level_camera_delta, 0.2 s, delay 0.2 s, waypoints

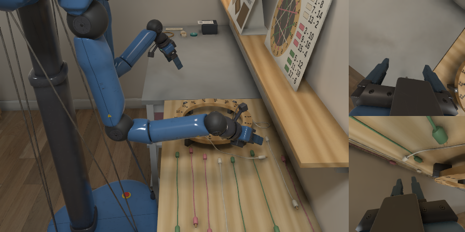R 280 732 991, 72 59 37, -63 34 70, 26. L -14 675 1588, 40 89 24, 47 3 -88, 94. Base. Camera 1578, -1 53 85, 100 2 0

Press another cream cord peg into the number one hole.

R524528494534534519500 L500499500500501500500 B500500500
